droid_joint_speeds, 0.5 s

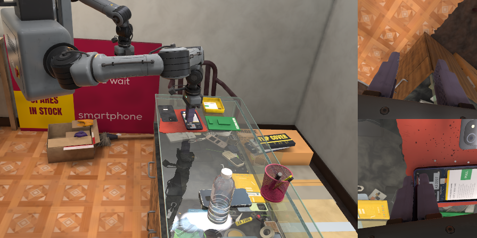R joints 107 43 -115 93 -76 11 156, 527 -287 1020, 0 0 -100, 29 96 0, 9. L joints 122 42 -126 109 -69 18 63, 474 252 1061, 0 -1 -100, 100 0 0, 50. Torso joints 459. Base. Camera -258 -1244 1723, 52 69 -50, 82 -56 9

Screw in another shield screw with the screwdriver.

[0.14, -0.03, -0.19, 0.02, 0.11, 0.10, -1.51, 1.00, 0.00, 0.00, 0.00, 0.00, 0.00, 0.00, 0.00, 0.47, 0.001, 0.000, 0.000, 0.000]
